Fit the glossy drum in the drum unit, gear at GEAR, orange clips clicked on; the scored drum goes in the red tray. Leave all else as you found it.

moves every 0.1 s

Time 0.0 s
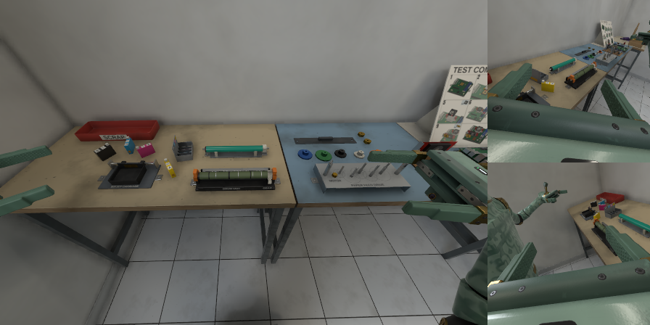C546 R560558298401506515515511598110e601609245 L407563308578508562561508421110e373577204 E491545

hold
hold
R500501500e499496495 L500501500e501497499
Re498492490 Le502493499
Re498488486 Le503490498
Re498485484 Le503489498
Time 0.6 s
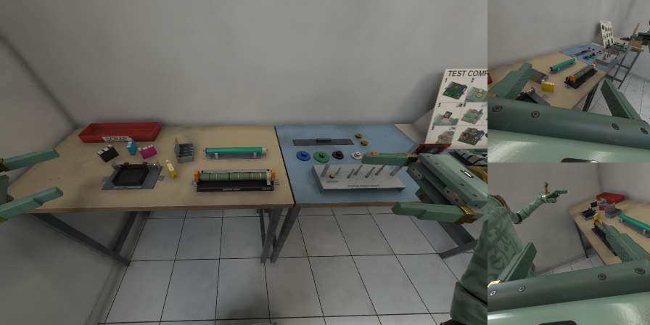C546 R559562300401506514515511598110e600611244 L407568310578508562561508421110e373579206 E491545

Re498483483 Le504488498
Re498482484 Le504487498
R501500500e498483486 L500500500e504488498
R500499500e499485488 L500499500e503489499
R500499500e499488491 Le503491499
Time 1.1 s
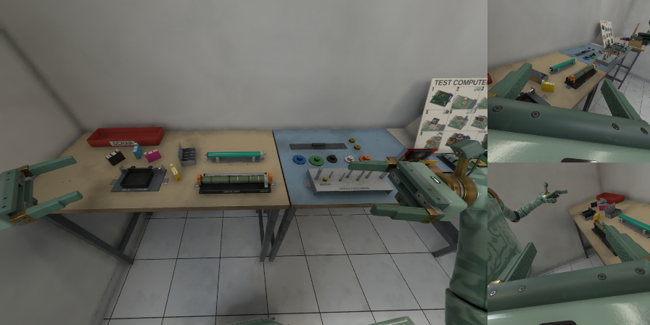C546 R559571304401506514515511598110e598611241 L406577314578508562561508421110e374582209 E491545

R500499499e500492494
hold
hold
hold
hold
B500501499
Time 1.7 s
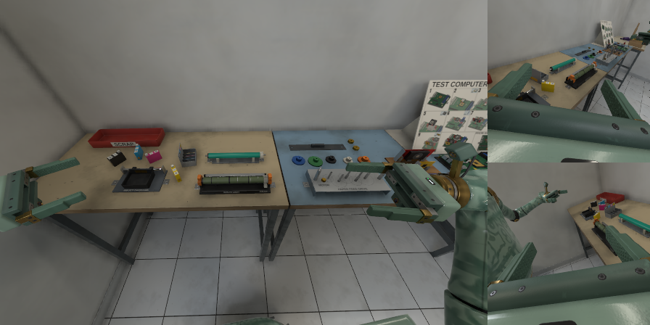C546 R559573305401507514515511598110e598612240 L406579315578508562561508421110e375583210 E491545

B501505493
B503513481
B505524467
L498500500 B507534454
B510542443
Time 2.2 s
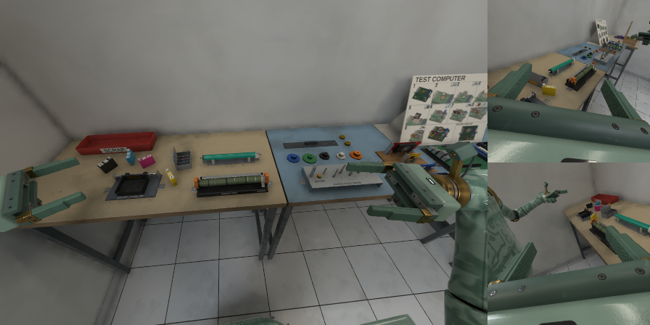C546 R558573305401506514515511598110e598612240 L406579315578508562561508421110e374583210 E491545

B512548434
B513553427
B514555422
B515556421
B515556422
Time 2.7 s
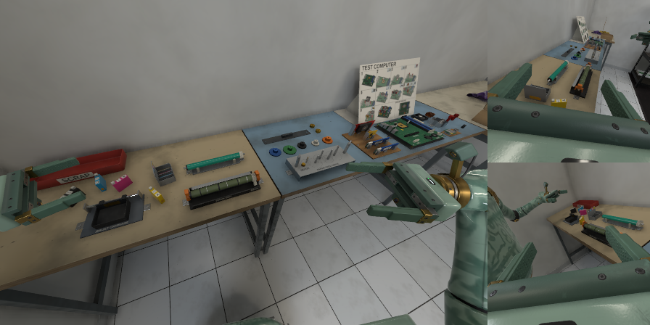C546 R559573305401507515515511598110e598612240 L406579315578508562561508421110e375583211 E491545

B514554426
B512549432
B510542442
B508534453
B506525465
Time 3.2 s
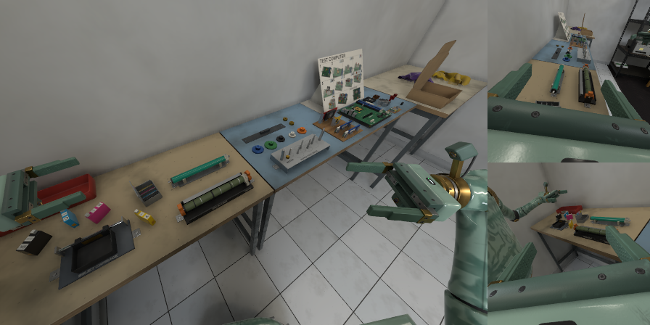C546 R559573305401507515515511598110e598612240 L406579315578508561561508421110e375583210 E491545

B503515478
hold
hold
hold
hold
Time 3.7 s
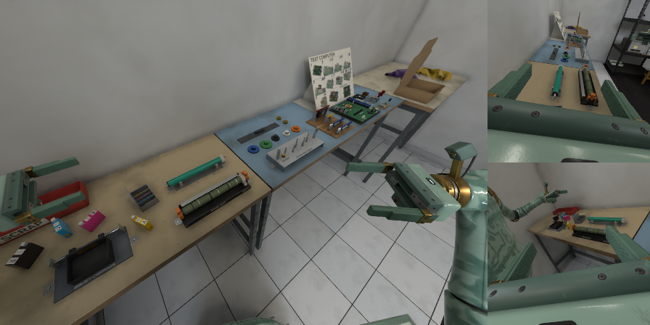C546 R558573305401506515515511598110e598612240 L406579315578508562561508421110e375583210 E491545

hold
hold
hold
E504500
E523501
E551502
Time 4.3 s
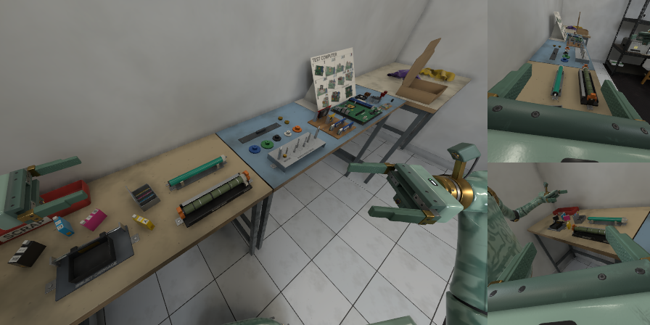C546 R560573304402507516517511598110e598612238 L408579317580508560559508420110e374583213 E492545

E574502
E578502
E559502
hold
hold
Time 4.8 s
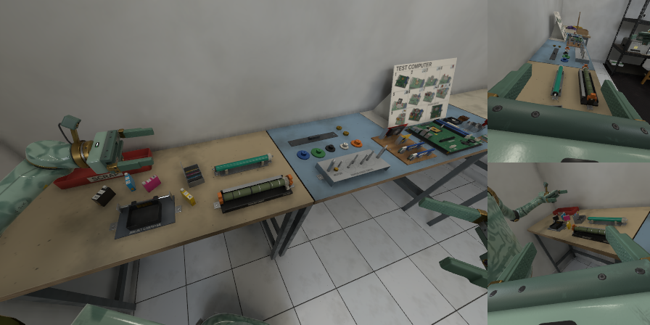C547 R580573281412507547548511587110e595611207 L440579342595508531531508405110e375583254 E511546

hold
hold
hold
hold
R498504507500498497497 L507504497499500503495
R495509516500496495491 L516509494497500507486
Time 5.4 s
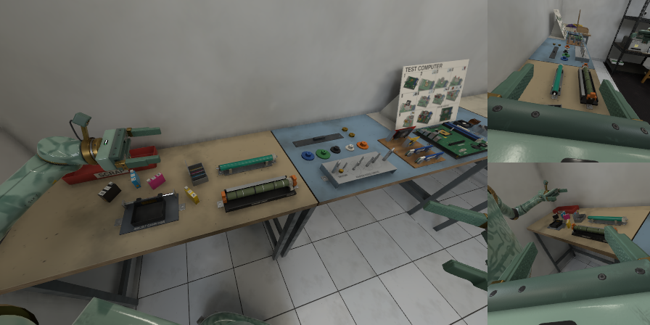C547 R580574282412509547548510587101e596611206 L443580343595511530529508405096e375582256 E512546

R491514527500493491500 L526515490495500511500
R486517534500491488492 L532520488494500513489
R478519537500489485500e521488534 L536525490493500515500
R470520537500488484491e517488539 L537527493493500517489
R468520537500487484500e515486544 L536528494493500518500
